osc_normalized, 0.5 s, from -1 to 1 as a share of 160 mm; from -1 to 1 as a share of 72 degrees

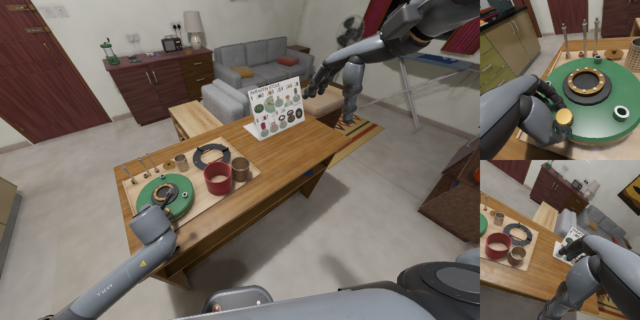R 439 -244 486, 0 0 -100, 97 25 0, 96, tips 17 -13 122, 29 106 123, 6 107 125, -18 107 121. L 429 242 81, 31 -21 -93, -40 -91 8, 15, tips 17 -23 123, 25 -66 125, 6 -45 64, -13 -42 57. Camera 129 -10 660, 68 -8 -73, -12 -99 0

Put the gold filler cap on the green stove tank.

[0.000, 0.000, 0.000, 0.000, 0.000, 0.000, -1.00, 0.000, 0.000, 0.000, 0.000, 0.000, 0.000, 0.000, 0.000, 0.000, 0.000, 0.000, 0.000, 0.021, -0.038, 0.095, 0.050, 0.123, 0.138, 0.39, 0.004, 0.059, 0.001, 0.008, -0.073, 0.002, 0.000, 0.013, 0.045, 0.000, 0.009, 0.038]
